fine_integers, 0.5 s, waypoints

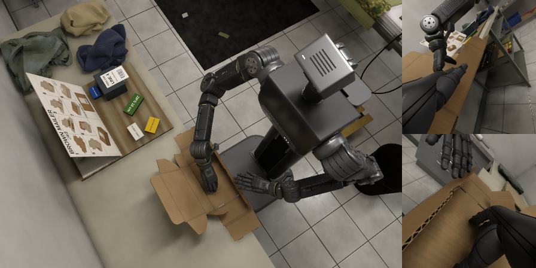R 366 -24 833, 2 0 -100, 9 100 0, 81, tips 13 -10 103, 17 87 105, 3 93 104, -11 89 102, -24 87 86. L 221 96 841, 15 -19 -97, -60 76 -24, 25, tips 46 -87 63, 23 -120 81, 4 -129 85, -12 -120 83, -33 -103 71. Base. Camera 596 178 2189, -21 -28 -94, -85 53 3
36568,-2373,83337,1380,31149,-25,8060,1277,-973,10318,1721,8704,10492,347,9284,10435,-1056,8864,10213,-2395,8689,8636,22132,9561,84078,-10038,28682,-3521,2476,4639,-8743,6257,2280,-12040,8144,405,-12920,8505,-1198,-12009,8333,-3274,-10343,7142,0,0,0

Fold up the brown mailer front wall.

36581,-2715,82185,1433,31302,-790,7214,1275,-970,10319,1826,8752,10493,238,7604,10846,-1062,8850,10209,-2393,8696,8656,25506,9566,82336,-11067,28953,-1627,2495,4674,-8711,6262,2276,-11997,8220,419,-12960,8444,-1527,-12251,8091,-3412,-10434,7027,0,-11,0
